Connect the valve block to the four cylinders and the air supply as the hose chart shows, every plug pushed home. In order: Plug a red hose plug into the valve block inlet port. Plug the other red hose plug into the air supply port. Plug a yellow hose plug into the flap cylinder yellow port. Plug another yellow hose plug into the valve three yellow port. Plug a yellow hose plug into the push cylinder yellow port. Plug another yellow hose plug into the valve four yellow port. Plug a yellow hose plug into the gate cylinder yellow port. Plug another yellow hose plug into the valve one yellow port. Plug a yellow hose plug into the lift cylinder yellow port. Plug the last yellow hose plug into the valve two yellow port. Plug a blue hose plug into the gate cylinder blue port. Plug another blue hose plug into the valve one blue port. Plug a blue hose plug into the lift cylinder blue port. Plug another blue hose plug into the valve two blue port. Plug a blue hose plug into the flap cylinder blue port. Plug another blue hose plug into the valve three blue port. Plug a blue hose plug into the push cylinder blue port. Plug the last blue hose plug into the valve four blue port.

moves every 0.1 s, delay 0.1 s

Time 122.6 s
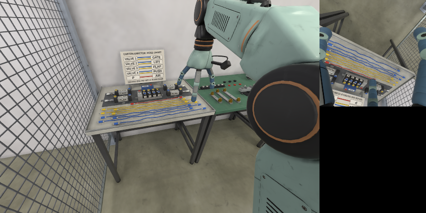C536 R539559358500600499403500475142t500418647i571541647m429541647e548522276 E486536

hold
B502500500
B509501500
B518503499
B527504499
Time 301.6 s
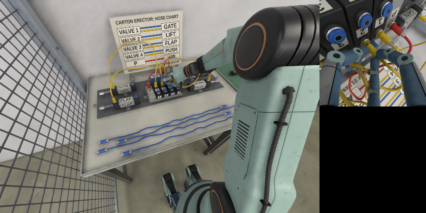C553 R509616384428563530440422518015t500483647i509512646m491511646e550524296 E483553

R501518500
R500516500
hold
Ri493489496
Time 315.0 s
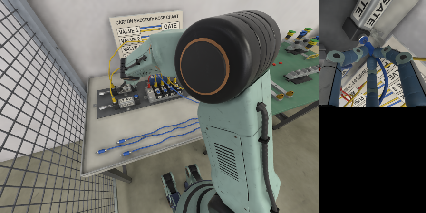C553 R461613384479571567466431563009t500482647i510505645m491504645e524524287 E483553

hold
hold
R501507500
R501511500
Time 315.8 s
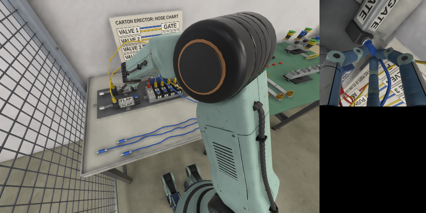C553 R461617384478571567466430563013t500482647i509510646m490508646e523524288 E483553

hold
R500514500
hold
hold
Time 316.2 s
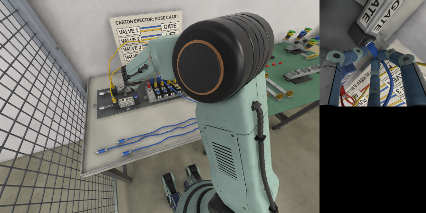C553 R461618384478570568466429562017t500482647i509514646m490512646e523524288 E483553

R499506503
R499499505
R499492505
R499489504
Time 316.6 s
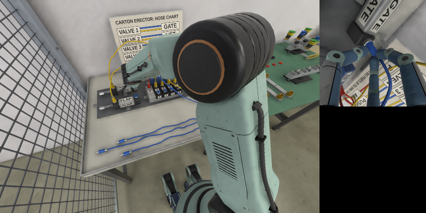C553 R461616384479571567466430563011t500482647i509508646m491506645e523524287 E483553

R500491502i490497495m508499496
R500495501i491502496
Ri490503496m508500496
Rm508498496
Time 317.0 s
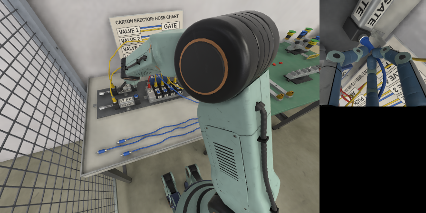C553 R461614385479572566465431564006t500482647i508503644m493502644e524524287 E483553

Rt500502500i506505502m493506503
R501498498i507506503m492507504
R502496495i508507503m491508504
R503494491i504503502m496503502
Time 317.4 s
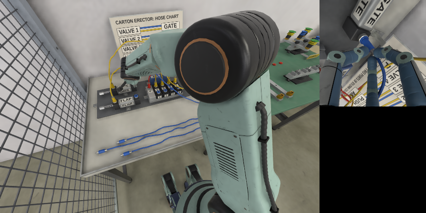C553 R461613385479572566465431563012t500484647i511506646m489506646e524523287 E483553

R504490486i500499500m500500499
R506483480m502499499
R508477474
R510468469
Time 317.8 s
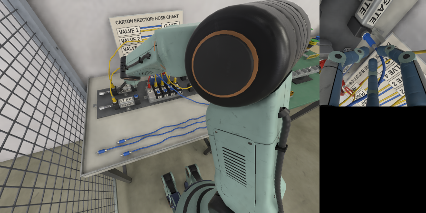C553 R463608379479571567465431563016t500484647i514508647m486509647e528519282 E483553

R511459466i499500500
R512454465499500498500
R514451465498499495500
R516452465496498491500
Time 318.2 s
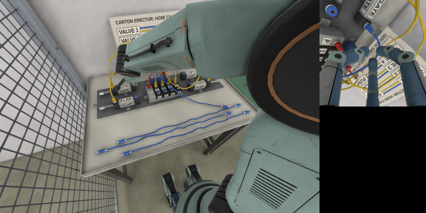C553 R468592365479572567465431563015t500484647i514508647m487508647e539511268 E483553

R519452465494498487500
R521453466493497484500
R524454467492497484500
R531458471491497483500
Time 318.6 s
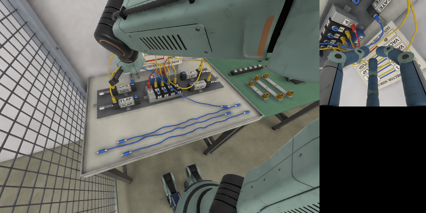C553 R476571349490578561451442566015t500484647i513508647m487508647e550508258 E483553

R538462475491497483500
R545470481491496484500
R551478487490496484500
R557486494489496484500
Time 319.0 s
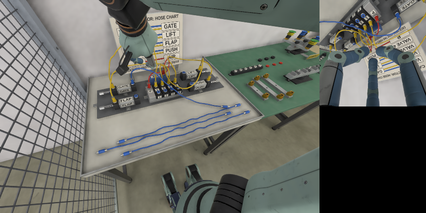C553 R493555338506586551436464568015t500484647i513508647m487508647e557507252 E483553

R560493501489496484500
R561500506489496485500
R561505510489496485500
R560511512488495485500
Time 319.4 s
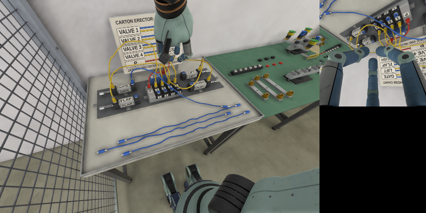C553 R518551337522590538426489567015t500484647i513508647m487508647e559506246 E483553

R558515514488495485500
R557520515488496486500
R556524515487496487500
R554530514486496487500
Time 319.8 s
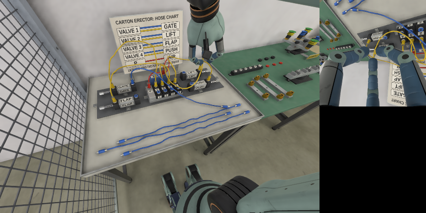C553 R544557343537589525422516561015t500484647i513508647m487508647e554506247 E483553

R550535513486496487500
R546541513486495488500
R541547512486495489500
R534551511486496490500
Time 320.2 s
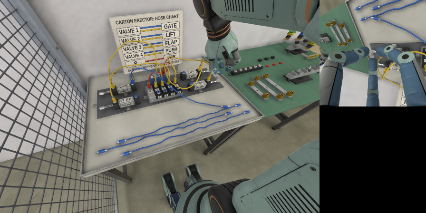C553 R566572348551585509423541549015t500484647i513508647m487508647e549507257 E483553

R530556510484496490500
R525558509484497490500
R522559509485497491500
R520559507486497492500
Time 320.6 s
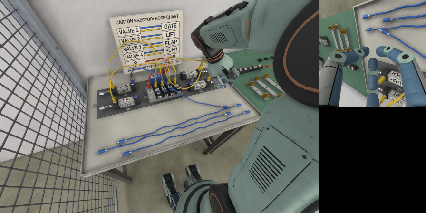C553 R580595351563578493428561534015t500484647i513508647m487508647e547513275 E483553

R518554505488497494500
R515547503491498496500
R512539500495498497500
R509528499
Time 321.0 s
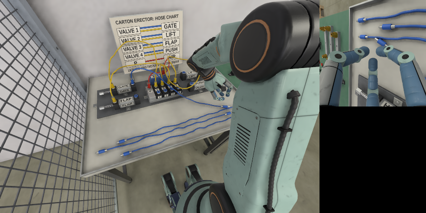C553 R588618353570569482433572519015t500484647i513508647m487508647e546523294 E483553

R507518499500500500500
R504509499
hold
hold
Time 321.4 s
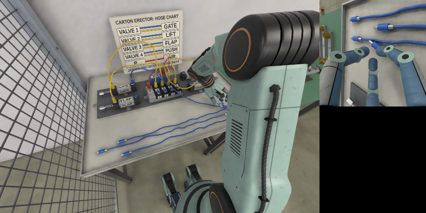C553 R591627353571568481434573517015t500484647i513508647m487508647e547526299 E483553

R502504499500496500500
R505509498500493500500
R507511498500492500500
R506511498500492500500
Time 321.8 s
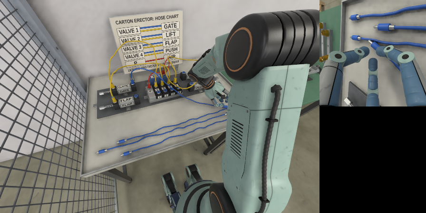C553 R592628352572568485433573514015t500484647i513508647m487508647e547526298 E483553

R503510499
R501507501
R500505503
R500503505
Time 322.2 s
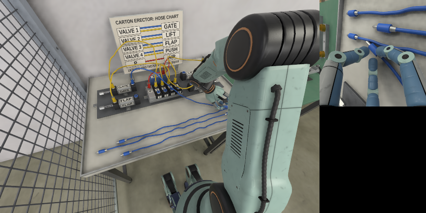C553 R594633352573568490433573509015t500484647i513508647m487508647e547526299 E483553

R501503504
R501504502500499500500
R501505500
R501504498
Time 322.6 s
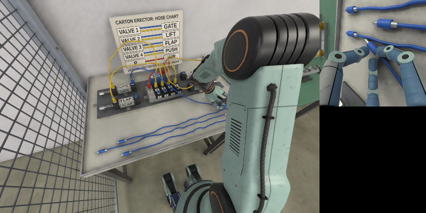C553 R594634354573568490433573509015t500484647i513508647m487508647e547528301 E483553

R501502498
hold
hold
Rt500498500i491495498m509495498
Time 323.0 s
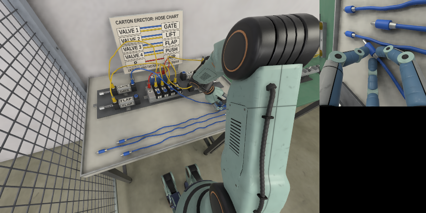C553 R594635353573568491433573508014t500484647i513507647m487508646e548528301 E483553

Ri484491492m515491493
hold
Ri488496493m511497494
Ri489500494m511500495
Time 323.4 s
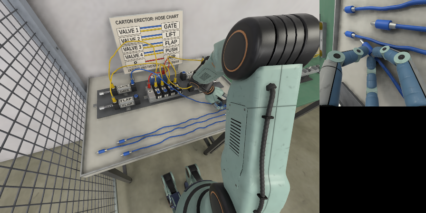C553 R594635353573568491433573508009t500483647i509501645m490502645e547528301 E483553

Ri489501495
Rm510500495
hold
Ri489499495
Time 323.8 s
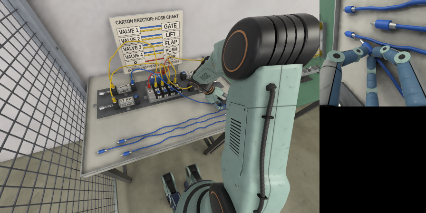C553 R594635353573568491433573508009t500483647i510502645m490502645e548528301 E483553

hold
hold
R500495500
R500490500
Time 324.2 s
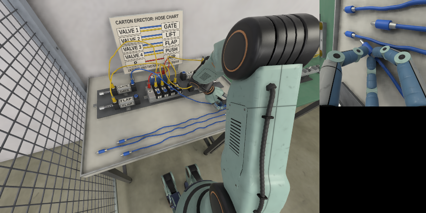C553 R594635353573568491433573508009t500483647i510502645m490503645e548528301 E483553

R497482500501501502500
R493476501503501505500
R484468502507501510500
R476463502510502514500
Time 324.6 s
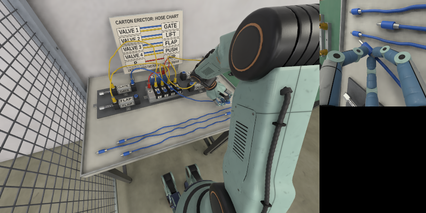C553 R592626354569572492429569511009t500483647i510502645m490503645e548524295 E483553

R470460502512503518500
R466460504513504521500
R462463505514504522500
R459469505513504523500
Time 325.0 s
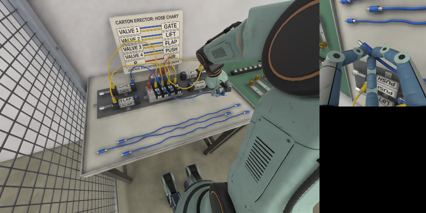C553 R577610355547588505414544526009t500482647i509502645m490503645e548514278 E483553

R455480505512504524500
R451489506511504524500
R448495507510505525500
R446497507509505525500
